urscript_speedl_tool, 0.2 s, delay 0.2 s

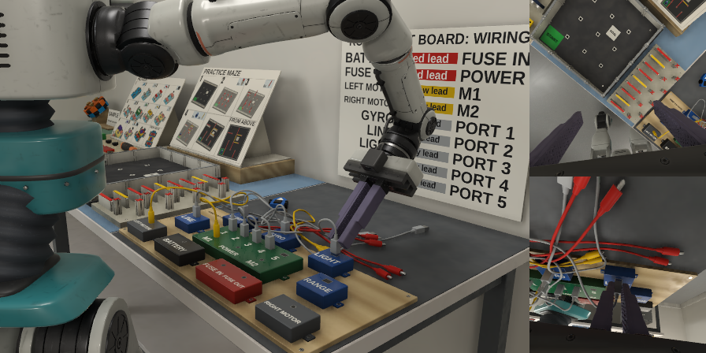R 128 305 771, -56 70 -44, 62 0 -79, 13. L -354 33 1165, 0 100 0, 100 0 -4, 128. Base. Camera 364, 0 25 97, 100 0 0

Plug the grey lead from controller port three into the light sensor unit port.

speedl(in_tool([0.000, 0.000, 0.000, 0.00, 0.00, 0.00]), a=5) # right
rq_move(255) # right
speedl(in_tool([0.000, 0.000, 0.000, 0.00, 0.00, 0.00]), a=5) # left
rq_move(0) # left
set_base([0.000, 0.000, 0.00])
